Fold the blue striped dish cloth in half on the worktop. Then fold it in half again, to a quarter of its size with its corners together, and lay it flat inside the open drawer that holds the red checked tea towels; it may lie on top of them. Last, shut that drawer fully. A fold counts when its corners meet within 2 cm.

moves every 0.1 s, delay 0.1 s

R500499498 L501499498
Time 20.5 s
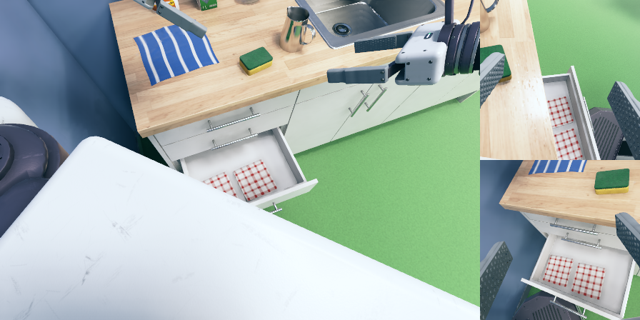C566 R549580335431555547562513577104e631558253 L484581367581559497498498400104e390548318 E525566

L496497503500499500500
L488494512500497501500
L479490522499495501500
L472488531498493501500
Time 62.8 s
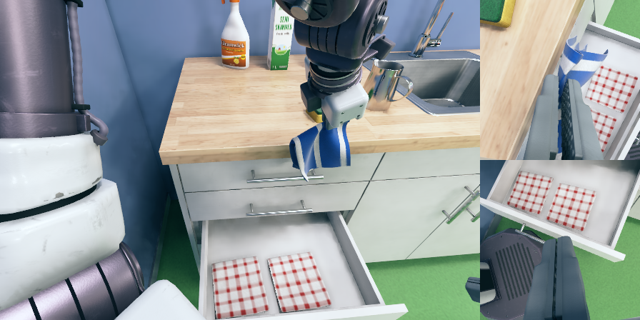C541 R576587281458576549576500565000e633552196 L545563344530586542525536410006e466477307 E540541

R499524499e500524500 L499523500e502523502
R499521499e500523501 L499521500e502522501
R499520499e500522501 L499521499e502522501
R499521500e500522501 L499521499e501522502
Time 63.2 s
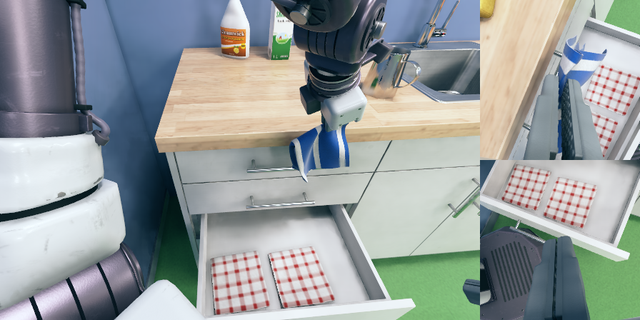C541 R575588281458576549576500565000e633552196 L545565345530586542525536410006e467476308 E540541

R499520500e500521501 L499520500e501522501
R499520500e500521501 L499520500e501522501
R499521500e500522501 L498521499e501522501
R499521500e500523501 L499520499e501522501
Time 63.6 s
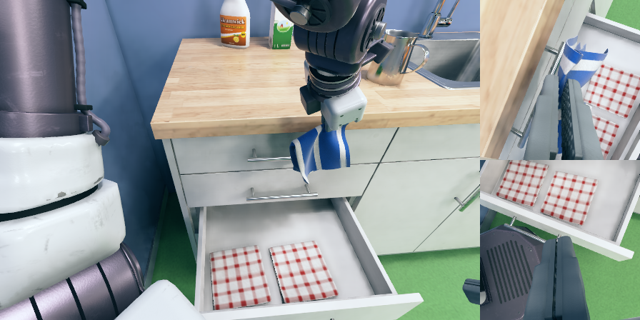C541 R576588281458576549576500565000e633551196 L545565344530586542525536410006e467476308 E540541

R499521500e500522501 L499520500e502522501
R499520499e500522501 L499521500e502522501
R499520499e500522501 L499521500e501522501
R499521499e500522501 L499521499e501522502
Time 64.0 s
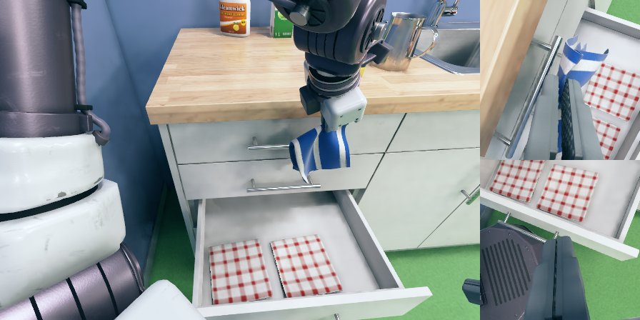C542 R576588281458576549576500565000e633552196 L545565345530586542525536410006e467476308 E540541

R499519500e500521501 L499519499e501521501
R499518500e500520501 L499518500e501521500
R499520500e500522501 L499520500e501522501
R499521500e500522501 L499521500e502522501
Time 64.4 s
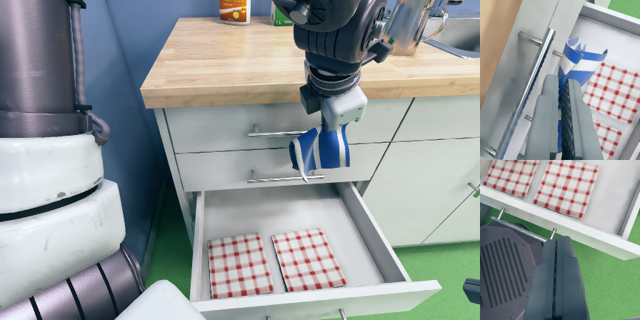C541 R576588281458576549576500565000e633552196 L545564345530586542525536410006e467476308 E540541

R499521500e500522501 L499521500e501522501
R499521499e500522500 L499521499e501522501
R499521499e500522500 L499521499e501522501
R499521500e500522501 L499521500e502522502
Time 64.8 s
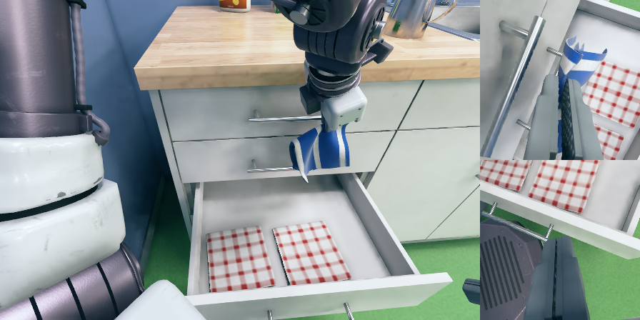C542 R576588281458576549576500565000e633552196 L545565344530586542525536410006e467476308 E540541

R499520500e500521501 L499520500e501521501
R499519500e500521501 L499519499e501521501
R499520499e500521501 L499520499e501521501
R499520500e500522501 L499520500e502521501
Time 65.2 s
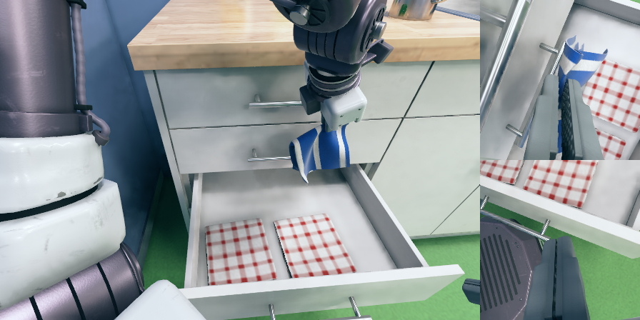C541 R575588281458576549576500565000e633552196 L545565344530586542525536410006e467476308 E540541

R500519500e500521501 L499520500e501521501
R500518500e500520501 L499519500e501521501
R499520499e500521500 L499520500e501521501
R499521499e500521500 L499520500e501522501
